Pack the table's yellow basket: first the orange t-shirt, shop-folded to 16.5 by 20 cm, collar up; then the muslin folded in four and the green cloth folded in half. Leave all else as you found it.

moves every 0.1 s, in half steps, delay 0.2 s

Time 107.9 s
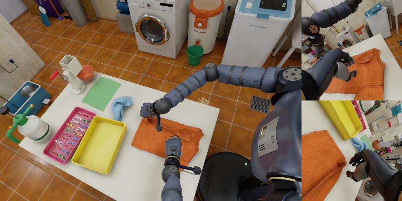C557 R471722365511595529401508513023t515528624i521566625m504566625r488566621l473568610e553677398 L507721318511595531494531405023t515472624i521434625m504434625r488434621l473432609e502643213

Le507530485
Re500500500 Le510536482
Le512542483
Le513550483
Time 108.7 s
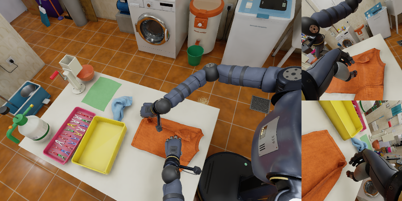C557 R471722365511595529401508513023t515528624i521566625m504566625r488566621l473568610e553677398 L507721318511595530494531405023t515472624i521434625m504434625r488434621l473432609e506658206

hold
hold
R510500501498498501500
R524500503493496502500
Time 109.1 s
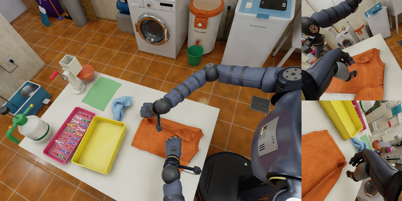C557 R471722365511595529401508513023t515528624i521566625m504566625r488566621l473568610e553677398 L507721318511595530494531405023t515472624i521434625m504434625r488434621l473432609e506659206

R542498506489494503500
R555496506487490502500
R567496508484488504500
R573496507482488505500e569506561
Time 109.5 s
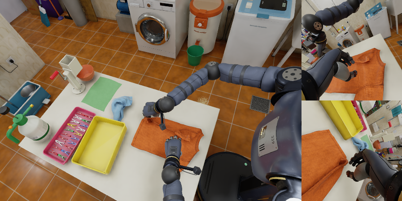C557 R477722365509597524401507509023t515528624i521566625m504566625r488566621l473568610e561679405 L507721318511595531494531405023t515472624i521434625m504434625r488434621l473432609e506659206

R577496507480488504500
R575496508480488504500
R569498508482488503500
R559498505484490504500
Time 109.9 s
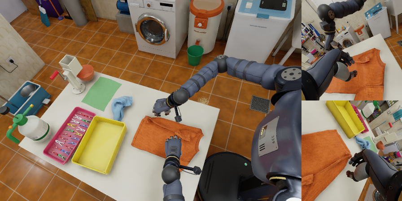C557 R493721366503599511400503499023t515528624i521566625m504566625r488566621l473568610e577681418 L507721318511595531494531405023t515472624i521434625m504434625r488434621l473432609e506659206

R545498503489492503500
R530498503491494502500
R514500502
R504500499
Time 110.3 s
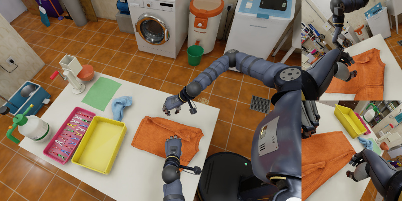C557 R504721367500600501400500492023t515528624i521566625m504566625r488566621l473568610e588681424 L507721318511595531494531405023t515472624i521434625m504434625r488434621l473432609e506659206

hold
hold
hold
L499496502
L495490509504498499500
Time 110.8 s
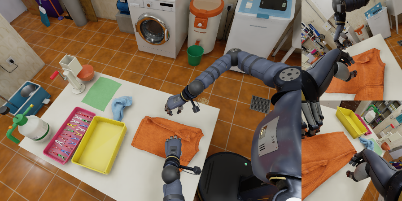C557 R506721367500600500400500491023t515528624i521566625m504566625r488566621l473568610e589680424 L507721318511595531494531405023t515472624i521434625m504434625r488434621l473432609e506659206

L488484517511496499500
L484476526516494501500e497502503
L475466534520492502500e493498508
L464456541525488501500e495506511
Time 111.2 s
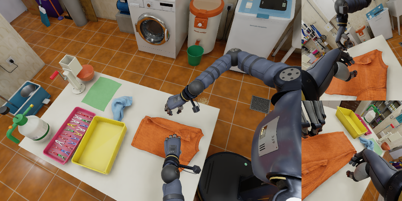C557 R506721367500600500400500491023t515528624i521566625m504566625r488566621l473568610e589681424 L505719321511593536496536407023t515472624i521434625m504434625r488434621l473432609e506660206

L455450545529484502500e495506511
L443446543532478505500e494506513
L429442541531472507500
L416442535529466507500
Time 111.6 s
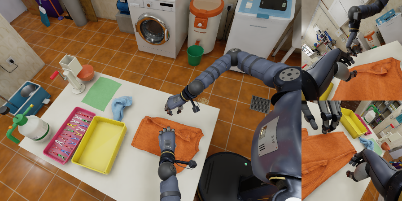C557 R506721367500600500400500491023t515528624i521566625m504566625r488566621l473568610e589681424 L497708331505584554504553416023t515472624i521434625m504434625r488434621l473432609e504660209

L404444527525460506500e495516517
L395452516522454504500e495514517
L388464504514450502500e492510519
L388478489506446500500e494516519
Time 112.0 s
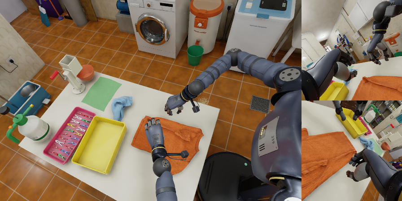C557 R505721367500600500400500491023t515528624i521566625m504566625r488566621l473568610e589680424 L477696338485572568522570432023t515472624i521434625m504434625r488434621l473432609e503663213

L392494478497446495500e494516519
L404512467488448490500e496518520
L417528458481452486500e496518520
L434540455477458480500e497516518
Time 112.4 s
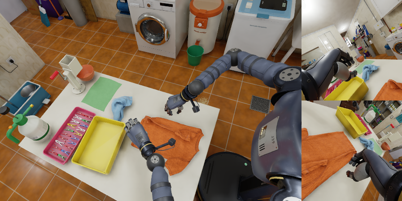C557 R505721367500600500400500491023t515528624i521566625m504566625r488566621l473568610e589681424 L452692335461571559547570447023t515472624i521434625m504434625r488434621l473432609e502666217

L453550454472464475500e496514520
L473556456469472470500e497512518
L491558460470480468500e497512516
L507554464473488467500e497512516
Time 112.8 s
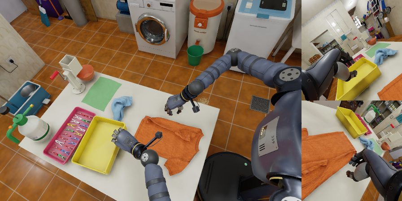C557 R505721367500600500400500491023t515528624i521566625m504566625r488566621l473568610e589680424 L439702324460586532572551453023t515472624i521434625m504434625r488434621l473432609e501669221

L518548470474494467500e498510514
L524542476476498468500e498510514
L528532483482502471500e498508512
L525524487484504476500e500506508
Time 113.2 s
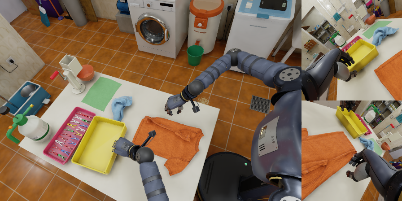C557 R505721367500600500400500491023t515528624i521566625m504566625r488566621l473568610e589681424 L442714316481598511585522452023t515472624i521434625m504434625r488434621l473432609e501672224

L522518490489504482500e500506508
L517514493494502486500
L509506497496502493500
hold
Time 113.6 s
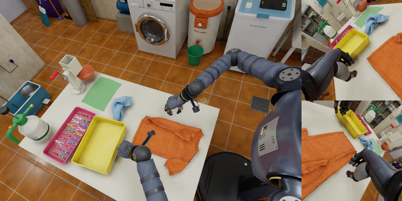C557 R506721367500600500400500491023t515528624i521566625m504566625r488566621l473568610e589681424 L448719313498600501586503449023t515472624i521434625m504434625r488434621l473432609e501673225

hold
Rt500501500m500499500l500499500 L500500500m500501500r500501500l500501500
R503500490500498500500t500503499r500498500l500498500 L499502502t500498500r500502500l500502500
R508500480500496500500t501509498i500497499m500498499 L498504506500498500500t501490498i500504499m500503499
R513502464500492500500t500502500i501500500m500499500 L497506511501496498500t500498500i500501500m500501500
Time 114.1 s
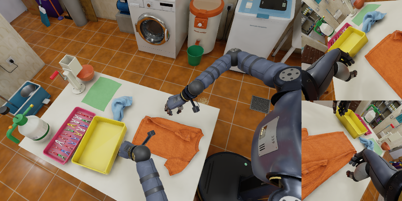C557 R506721367500600500400500491022t515529624i521566625m504566625r488566621l473568610e589681424 L448720313500600500585500448023t515472624i521434625m504434625r488434621l473432609e501673226

R515502450500490500500t501507498i500497499m500498499 L495508515500496500500t501491497i500505499m500503499l500501500
R516502440500488500500t501511497i500494499m500497499 L497510518500496500500t500503501i500500501m500500501
R518504434500488500500t500499500i500501500m500501500e470510481 L496512520500496500500t500497500i500501500m500501500
R515504429500488500500t500501500i500500501m500499500 L494512519500494500500t501492498i500503499m500502499
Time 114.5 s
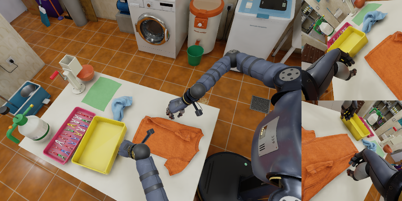C557 R508721358500600500401500485013t516535623i521564624m504564625r488564621l473567610e585683421 L448721316500600500587500450013t516465623i521438624m504437625r488436621l473434609e500674229

R511504428500488500500t499490502i500503501m500501501 L496514520t500503501i500499500m501500500
R507506427500488500500t499493502 L497514518500496500500m500499501
R504506426500488500500 L497514518500496500500
R499506427500490500500 L497514518500496500500
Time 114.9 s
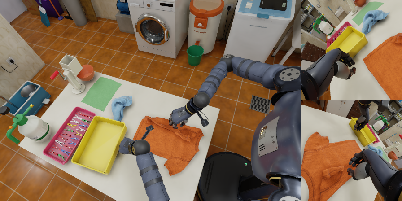C557 R511722343500600500403500476014t515534623i521563625m504564625r488564621l473567610e577687415 L447724320500600500588499453011t516464623i521438625m504438625r488436621l473434609e499676234

R497506428500490500500 L499514518500496500500
R494508429500490500500 L499514516500496500500
R492508429500490500500e458508452 L500516515500496500500
R490510428498492499500e461508450 L500516513502496501500
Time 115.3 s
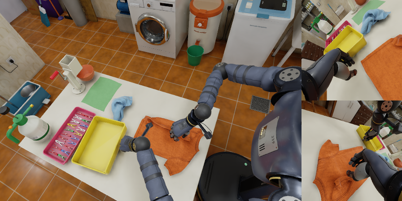C557 R511724327500600500405500469019t515530624i521564625m504564625r488564621l473567610e568691405 L446727324501600500590499456018t515469624i521436625m504436626r488436621l473434609e499677239

R486512429498494499500e464510447 L500518513502496501500
R483516432500496500500 L500520513499496502500
R480516433 L500520513
R478520435 L501520511500498500500
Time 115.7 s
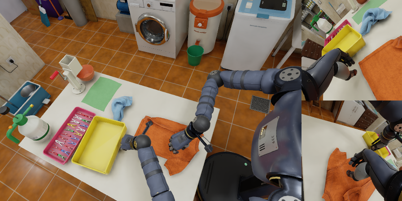C557 R508726312501600500407501463019t515530624i521564625m504564625r488564621l473567610e560692393 L446731327501600501591500458018t515469624i521436625m504436626r488436621l473434609e500679242

R477526439 L501520511500498500500
R478534443 L500526508500498500500
R480542450 L500530506500498500500
R485548466 L501532504
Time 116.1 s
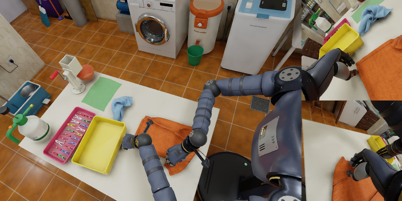C557 R503731298501600500407501463019t515530624i521564625m504564625r488564621l473567610e555696380 L446736329500600500592500460018t515469624i521436625m504436626r488436621l473434609e501682245

R491548483e503514482 L499532502
R494540494 L500526500
R497528497 L502518501
R501516498 L502508501
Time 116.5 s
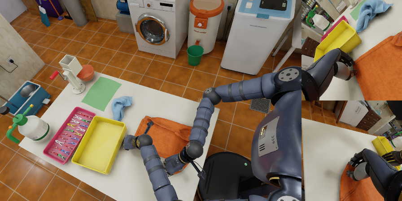C557 R500742292500600501407501463019t515530624i521564625m504564625r488564621l473567610e555699375 L446743329500600500592500461018t515469624i521436625m504436626r488436621l473434609e502685246

hold
Rt501500500
Lm500500499
Rt501505500i500497500m500496500r500497500l500495500 Lt500496500i500503500m500505499r500504500l500504500
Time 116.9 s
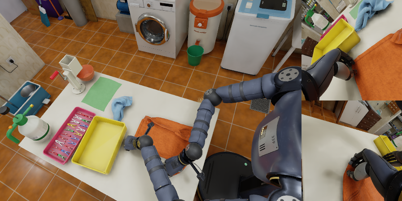C557 R500744292500600500407500463019t514530624i521564625m504564625r488564621l473567610e555699375 L446744330500600500592500461018t515469624i521436625m504437626r488436621l473434609e502685247

R501502502r500496500l500494500 L501504498t500495500i500504500m500505500r500505500l500505500
R503502503t501505500i500497500m500495500r500496500l500494500 L502506499r500505500l500505500
R503504503t501505500i500496500m500495500r500496500l500494499 L505506497t500495500i500504500m500505500r500505500l500505500
R503504503t500505500m500495500r500496500l500494499 L505506497t500495500i500504500m500505500r500505500l500505500
R503502503t500505500i500496500m500495500r500496500l500494500 L505506497t500495500i500504500m500505500r500505500l500505500
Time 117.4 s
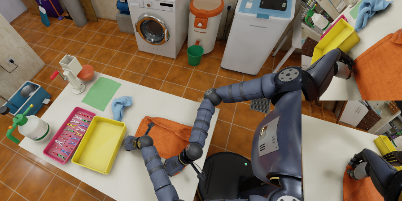C557 R500744292500600500407500463011t515534624i521561625m504559625r488560621l473560610e556700375 L447744330500600500592500461010t515465624i521440625m504441625r488441622l473439609e502685246

R503504503t500506499i500496500m500495500r500496500l500495500 Lt500495500i500504500m500505500r500505500l500505500
R503504503t501506499i500496500m500495500r500495500l500495500 L503506497t500495500i500505500m500505500r500505500l500505500
R505504504t501506500i500496500m500495500r500495500l500495500 L506506495t500494500i500505500m500505500r500505500l500506500
Rt501506500i500495500m500495500r500495500 Lt500494500i500506500m500506500r500505500l500505500
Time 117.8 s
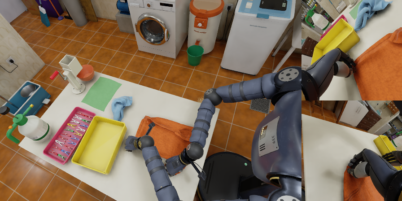C557 R501744292500600500407500463001t514538625i521556625m504554625r488556621l472553609e556700375 L447744329500600500592500461000t515461625i521444625m504447625r488447622l472445609e502685246

Rt501504500i500494500m500499500r500495500 Lt500493499i500507499r500504500
Rt501502499i500493499m500499499r500495500 L501508498t501489496i499507497m501504498
Rt501504498m500497498 Lt503473490i498516494m501507496
Rt502519493i499491496m501493497 Lt505461481i498523490m501510494
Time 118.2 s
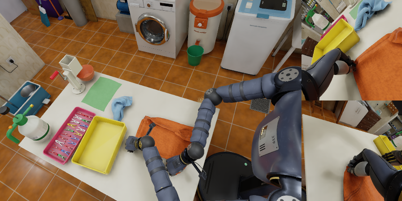C557 R501744292500600500407500463000t514538626i521554627m504553626r487550622l472549609e556700376 L448744329500600500592500461000t515459626i521446627m504452626r487453622l472451610e502686245

Rt504532487i498486494m501490496 Lt506459479i498525489
Rt505541480i498481490m501488494
hold
hold
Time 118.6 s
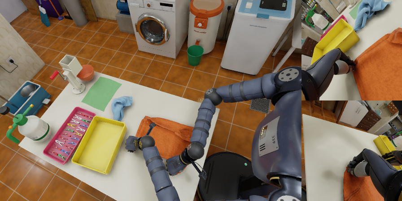C557 R501744292500600500407500463000t514539626i520552626m504553626r487547622l472549609e556700376 L448744329500600500592500461000t515457625i522445627m507453625r487453622l472451609e502686245

hold
R501498504498500499500 L500504500498500499500
R502492507496498501500 L500500500494500500500
R503482509493498502500 L499494502491500502500
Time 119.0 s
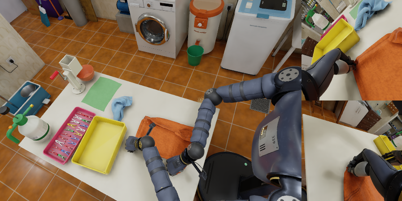C557 R502744292500600500407500463000t514539625i521551626m502554627r487547622l472549609e556700376 L448744329500600500592500461000t516456625i522445627m507453625r487453622l472451609e502686245

R505474512491498503500 L501486504489500503500
R507468517488498505500 L502480509488500505500
R509464517486498504500 L503480511486500506500
R510464522486496504500 L503482511485500508500
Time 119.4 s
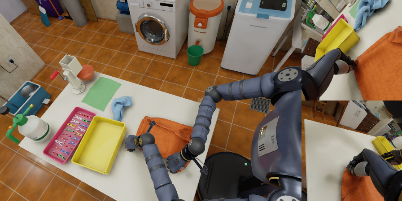C557 R502739294497600493408495462000t514539625i521551626m502554627r487547622l472549609e559700381 L448741330498600493592499461000t516456625i523445627m507453625r487453622l472451609e501684248

R511466524488496505500 L504482514485500508500
R513470527488498505500 L504484514487500509500
R513472527488498505500 L506486514487500509500
R514474529488498505500 L506488514485500508500
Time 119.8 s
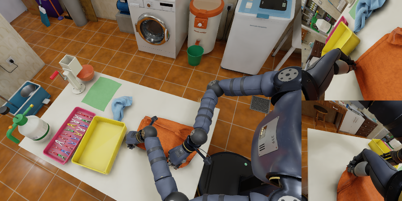C557 R505731299494598484409488460000t514539625i521551625m502554627r487547622l472549609e563699390 L448738332492598482592501461000t516456625i523445627m507453625r487453622l472451609e501682254

R514480531490498505500e527490544 L507490517487500509500
R508488521493498504500e518492531 L505494512492500506500
hold
hold
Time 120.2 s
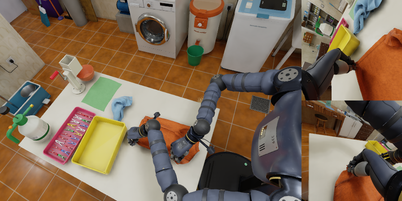C557 R507727305491597476410482460000t514539625i521551625m502554627r487547622l472549609e568698398 L450735335486596474592502461000t516456625i523445627m507453625r487453622l472451609e501680260

hold
hold
hold
R506492514495498503500 L505494510494502505500
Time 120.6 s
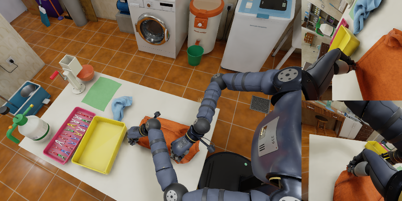C557 R507727304491597476410482460000t514539625i521551625m502554627r487547622l472549609e568698398 L449735334486596474592502461000t516456625i523445627m507453625r487453622l472451609e501680260

R512484529491498503500 L507488517489502507500
R516484536490498505500 L508488521487502509500
R518486539490498505500 L508494521485500508500
R515490540488498505500 L509496519488500507500
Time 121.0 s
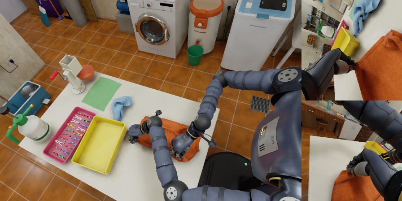C557 R509724309489595471411477460000t514540625i521551625m502554627r487547622l472549609e573697404 L450734337482593468591504460000t516456625i523445627m507453625r487453622l472451609e501679264

R516494538488498505500 L507498517488500507500
R516498538490498505500 L506500516488500507500
R515500540490498505500 L507500519489500507500
R515506540488498505500 L507502517489500507500
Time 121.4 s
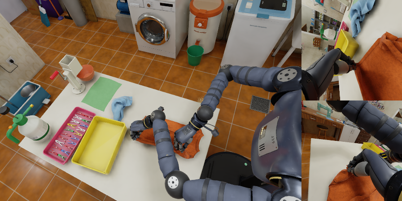C557 R512723317485592463413471461000t514540625i521551625m502554627r487547622l472549609e583695412 L452733341477588459591504459000t516456625i523445627m507453625r487453622l472451609e503678272

R516512538488498505500 L508504515489500507500
R514516536488498505500 L506508514491500508500
R514520536489500503500 L506510514492500506500
R512522535491500503500 L507510512492500506500
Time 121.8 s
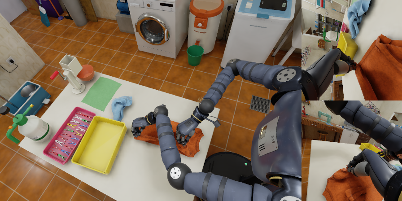C557 R516724325483588455415464462000t514540625i521551625m502554627r487547622l472549609e594693419 L453734344473584453591506459000t516456625i523445627m507453625r487453622l472451609e505679279

R513522533490500505500 L507510512492500506500
R513524533490498505500 L506510514492502506500
R514526531489498503500 L504510514492502506500
R512528531490498505500 L505514512493500504500
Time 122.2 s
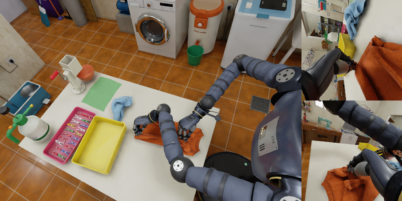C557 R518729332480583449416458465000t514540625i521551625m502554627r487547622l472549609e603690423 L454736347469580448590508458000t516456625i523445627m507453625r487453622l472451609e509679284

R510530528490498505500 L507516512493500504500
R508528523493498504500 L505516510493500504500
R507526519493500502500 L503514509494500505500
R505520512495500503500 L502510507497500503500
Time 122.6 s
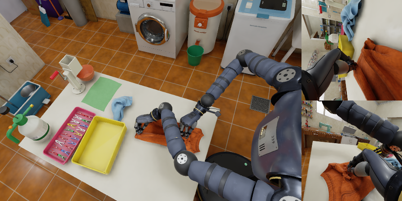C557 R520735338478579443418453467000t514540625i521551625m502554627r487547622l472549609e605685426 L455739349466575443590508457000t516456625i523445627m507453625r487453622l472451609e513681290

R504514507 L503506503498500501500
R503506503
R502502501500500500500 L500502500
hold
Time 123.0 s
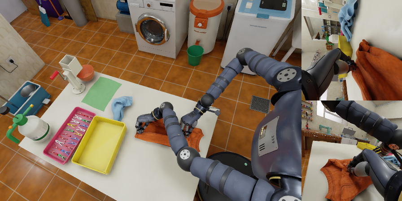C557 R521738340477577441419451468000t514540625i521551625m502554627r487547622l472549609e605684427 L456740350465574442590508457000t516456625i523445627m507453625r487453622l472451609e515681293

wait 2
R498500499498500501500t506538480i498481491 L501500504t503462481i496523490
R498498499t504528487i499489494m502492495r500505500l499504500 L502500509t502474488i497517493m497503497r500495500l499495500
R499494502502500499500t502506496i500505500m502503498r499514501l499511501 L500500513t499500498i498502497m497492500r500490500l499489501
R503490503507500496500t501490499i499511500m501510498r500516500l500518500 L499500510t499517500i499490500m498484500r499479502l499481501
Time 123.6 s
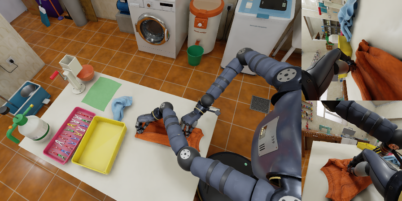C557 R521738340477576440419451469000t514540625i522551626m502554627r487547622l472549609e605684427 L455741351466574442590509457000t517453625i523447627m507453625r487453622l472451609e516681294

R501488502512500495500t501485500i500514500m501511499r501511500l500513500 L498498506502500501500t500515500i500489499m499488500r500485501l500486500
R502488501512500495500t500483501i500512500m500510500r501508499l501506499 L495496503504500499500t500516501i500490500m500488501r500492499l501493499
R500488500514500494500t500493500i500505500m500504500l501504500 L494494500507500498500m500494500r501498498l501497499
R500486500516500494500l501503500 L496492499507500496500r500499499
